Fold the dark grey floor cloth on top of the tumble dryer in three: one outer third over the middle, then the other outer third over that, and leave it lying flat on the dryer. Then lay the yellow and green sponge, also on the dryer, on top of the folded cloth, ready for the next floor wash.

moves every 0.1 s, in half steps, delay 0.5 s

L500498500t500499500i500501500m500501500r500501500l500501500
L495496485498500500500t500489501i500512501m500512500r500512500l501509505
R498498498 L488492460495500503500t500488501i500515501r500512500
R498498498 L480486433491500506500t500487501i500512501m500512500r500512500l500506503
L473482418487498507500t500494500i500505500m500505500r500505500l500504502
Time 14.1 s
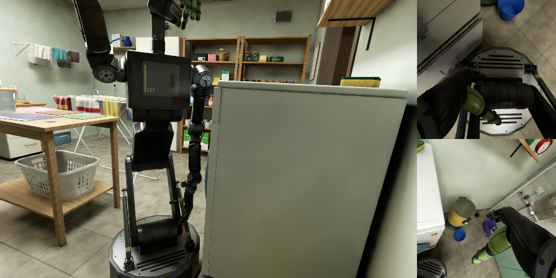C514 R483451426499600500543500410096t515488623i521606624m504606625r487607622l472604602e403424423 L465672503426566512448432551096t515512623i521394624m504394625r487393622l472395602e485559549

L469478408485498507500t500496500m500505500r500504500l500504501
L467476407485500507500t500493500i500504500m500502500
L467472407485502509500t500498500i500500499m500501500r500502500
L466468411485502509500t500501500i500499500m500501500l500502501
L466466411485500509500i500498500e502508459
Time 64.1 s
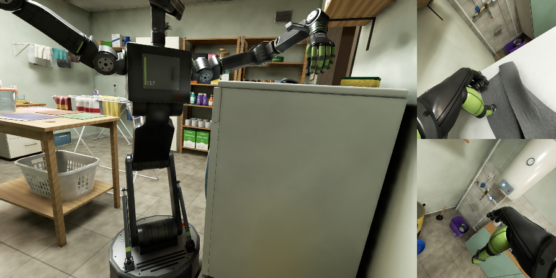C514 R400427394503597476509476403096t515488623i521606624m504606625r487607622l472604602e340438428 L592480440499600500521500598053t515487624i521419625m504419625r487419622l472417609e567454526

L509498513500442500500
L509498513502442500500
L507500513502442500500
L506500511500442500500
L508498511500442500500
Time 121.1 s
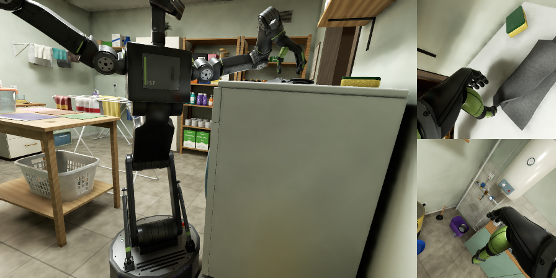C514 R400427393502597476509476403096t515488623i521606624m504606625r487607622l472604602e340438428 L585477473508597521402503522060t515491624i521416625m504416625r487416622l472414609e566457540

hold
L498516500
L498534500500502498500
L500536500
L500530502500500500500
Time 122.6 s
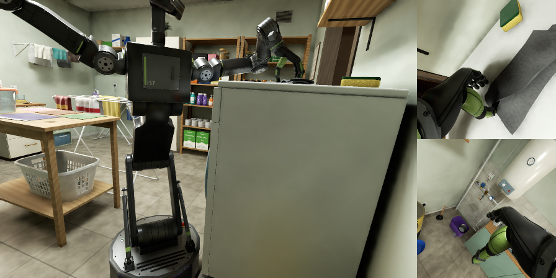C514 R400427393502597476509476403096t515488623i521606624m504606625r487607622l472604602e340438428 L585487473509597521403504522060t514491624i521416625m504416625r487416622l472414609e567462541

hold
hold
L498504498t501494500i500505500m500505500r500505500l500504500
L498508498
L501504496t500494500i500505500m500505500r500505500l500504500
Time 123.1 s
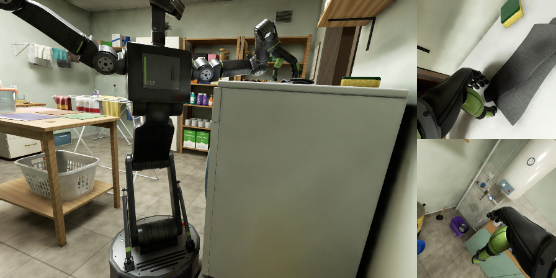C514 R400427393502597476509476403096t515488623i521606624m504606625r487607622l472604602e340438428 L583487477509597521403504522060t514491624i521416625m504416625r487416622l472414609e567465543

L503500493t500496500i500505500m500505500r500505500l500504500
L505498493t500496500i500505500m500505500r500505500
L505498493i500505500m500505500r500506500l500504500
L503498495t500497500i500505500m500505500r500506500l500503500
L502496498t500496500i500505500m500505500r500506500l500504500e503506493
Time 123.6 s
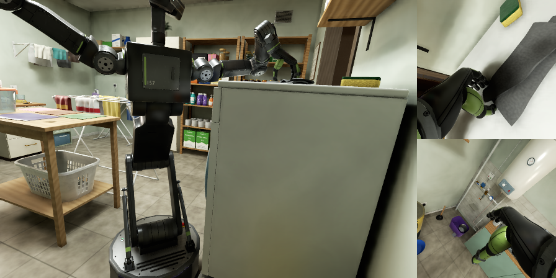C514 R400427393502597476509476403096t515488623i521606624m504606625r487607622l472604602e340438428 L583488476509597521403504522051t515486624i521420625m504420625r487420622l472417610e567466543

Li500505500m500505500r500506500l500504500
L500496502t500496500i500505500m500505500r500506500l500504500
Lt500496500i500505500m500505500r500506500l500504500
Lt500496500i500505500m500505500r500506500l500505500
L498498502t500496500i500505500m500505500r500506500l500505500
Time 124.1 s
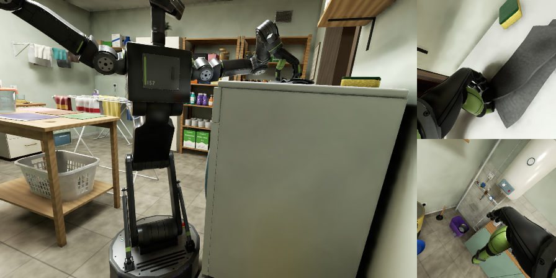C514 R400427393502597476509476403096t515488623i521606624m504606625r487607622l472604602e340438428 L584488474509597521403504522038t515481624i521427625m504428625r487428622l472423610e567464542

Lt500496500i500505500m499505500r500506500l500506500
Lt500496500i500505500m499505500r500506500l501506500
Lt500496500i500505500m500505500r500506499l501506500
Lt500496500i500505500m500505500r500506499l500506500
Lt500495500i500506500m500505500r500506500l500506500
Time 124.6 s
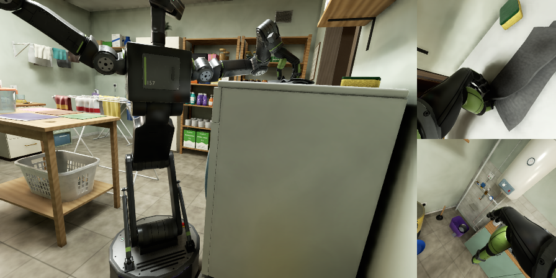C514 R400427393502597476509476403096t515488623i521606624m504606625r487607622l472604602e340438428 L585488474509597521403504522025t515476624i521435625m505436625r487438622l472430610e567465542

Lt500495500i500506500m500505500r500505500l500506500
Lt500495500i500507500m500506500r500505500l500506500
Lt500495500i500507499m500506500l500506500
Lt500495500i500507498m500506500l500506499
Lt500493499l500505499
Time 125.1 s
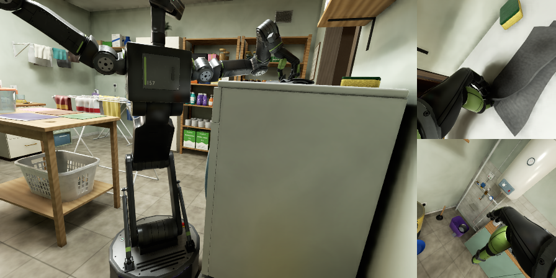C514 R400427393502597476509476403096t515488623i521606624m504606625r487607622l472604602e340438428 L585488474509597521403504522012t515470624i521442626m504444625r487447621l472439610e567465542

Lt500495499i500504499m500503499
Lt501490497i500506498m501504497
L498496500t501485496i499509497m501505497
L494484501500500498500t501484495i499510497m501506497
L490472500501498494500e496472499
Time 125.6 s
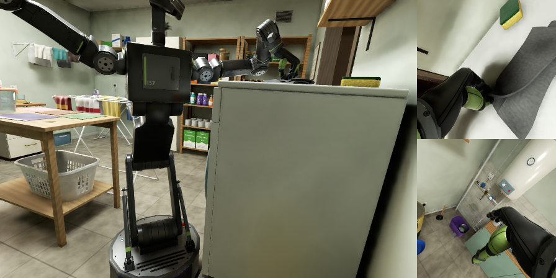C514 R400427393502597476509476403096t515488623i521606624m504606625r487607622l472604602e340438428 L585488474509597521403504522002t515467625i521449626m503451627r487453622l472449609e567465542

L484466499500496492500t501484495e491456498
L477466498500496488500e489454496
L473476497501496485500e487452495
L469484498503496483500e484448493
L469492498503494483500e486452491
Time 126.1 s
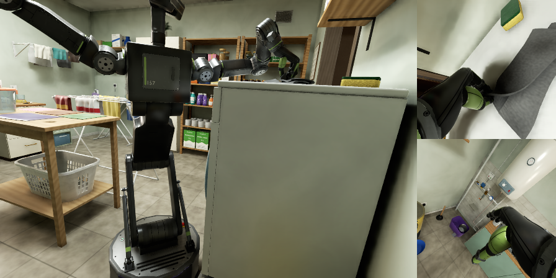C514 R400427393502597476509476403096t515488623i521606624m504606625r487607622l472604602e340438428 L584486474510597521403505522001t515466625i522449626m504451627r487453622l472451609e567465541

L469502498501494485500e487458486
L471512498501496485500e489466486
L477514498502496487500e491470485
L486508501
L494502501500500498500
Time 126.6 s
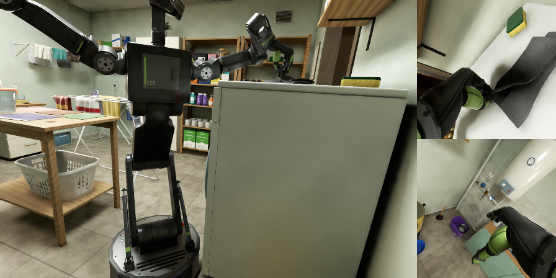C514 R400427393502597476509476403096t515488623i521606624m504606625r487607622l472604602e340438428 L578480474522595523403518518001t515466625i522449626m504450627r487453622l472451609e564452540

hold
hold
Lt501485495i498509497m500506497
Lt501494498i499499500m500496499r499491502l498492502
Lt500512500i500481502m500478501r498476502l497478503
